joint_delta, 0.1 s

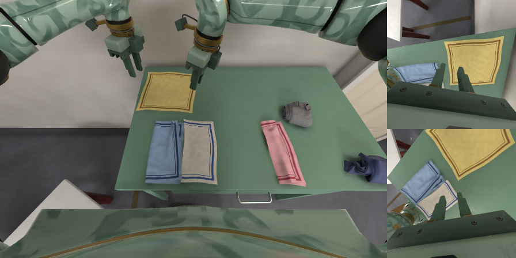R joints 106 16 -98 84 -104 90 -25, 519 -7 969, -3 19 -98, 90 -42 -11, 27. L joints 97 29 -85 72 129 -120 -28, 586 201 962, -6 4 -100, 92 -38 -7, 30. Torso joints 285. Base. Head 0 60. Camera 155 0 1303, 50 0 -87, 0 -100 0

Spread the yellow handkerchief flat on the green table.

R498481507424518486362502 L512511503476498510529500 B500500500
